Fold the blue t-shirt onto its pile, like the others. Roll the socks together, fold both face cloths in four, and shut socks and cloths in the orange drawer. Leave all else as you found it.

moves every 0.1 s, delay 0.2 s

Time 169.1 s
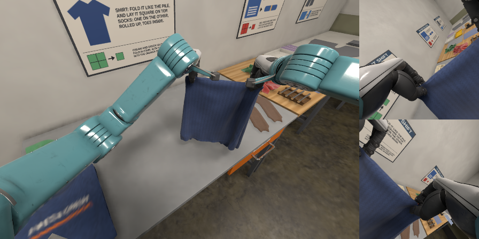C543 R561564363504591542510458590002t518529624i521547624m504546625e610535271 L512564375509591541481542411002t514470624i521453624m504452626e448574312 E514543

R499499499 B483510548
B480512556
B478514563
B475514569
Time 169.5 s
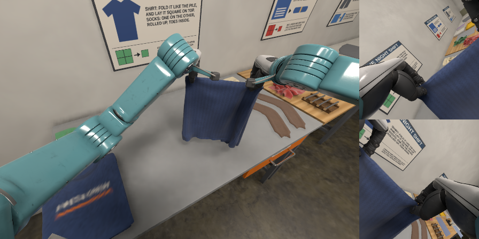C543 R561564363504591542510458590002t518529624i521547624m504545625e610535271 L512564375509591541481542411002t513470624i521453624m504452626e448574312 E514543

B473515574
B472516577
B472516578
B472516578
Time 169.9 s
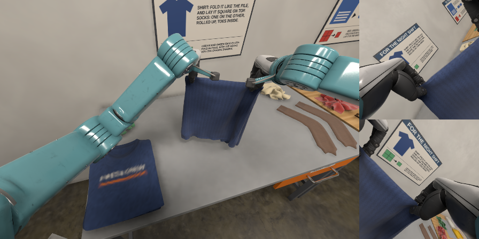C543 R561564363505591542510458590002t518529624i521547624m504545625e610535271 L512564375509591541481542411002t513470624i521453624m504452626e448574312 E514543

B473515576
B474515573
Ri496475485 B475514569
Lt508459481 B477513564
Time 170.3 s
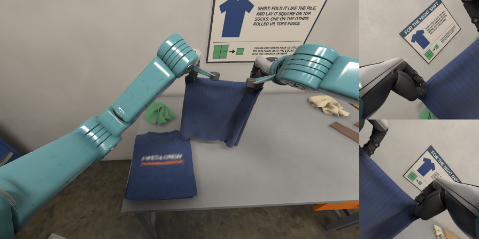C543 R561564363505591542510458590002t519529624i521547625m504545624e611535271 L512564375509591541481542411002t512470624i521454624m503452626e449574312 E514543

B480512557
Rt501540481 B483510548
B486508538
B490507529
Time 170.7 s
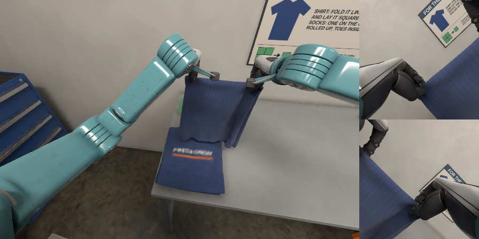C543 R561563363505591542510458590002t519529624i521547625m504544624e612535269 L512563375509591541481542411002t512470624i521454624m503452626e451574314 E514543

B494505519
hold
hold
hold
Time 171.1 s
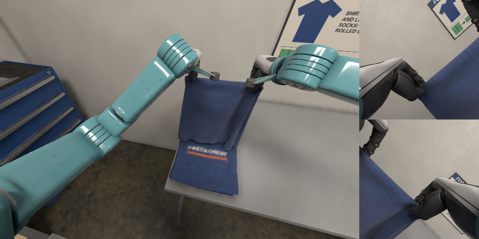C543 R561563363505591542510458590001t520529624i521547625m504544624e611535271 L513564375509591541481542411002t511470624i521454624m503452626e449574312 E514543

hold
hold
hold
hold
